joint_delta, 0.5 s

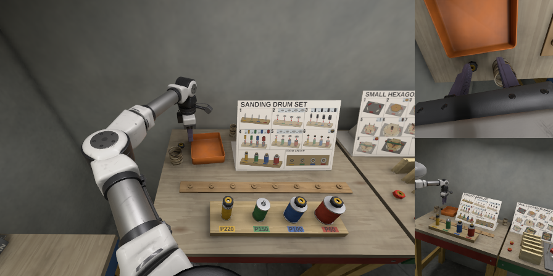R joints -42 95 93 70 84 89 53, 865 76 118, -1 -1 -100, -99 -17 1, 47. Torso joints 674. Base. Head 0 41. Camera 254 0 633, 75 0 -66, 0 -100 0

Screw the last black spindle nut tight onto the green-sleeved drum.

R542455528337522464508500 B500500500 E500500
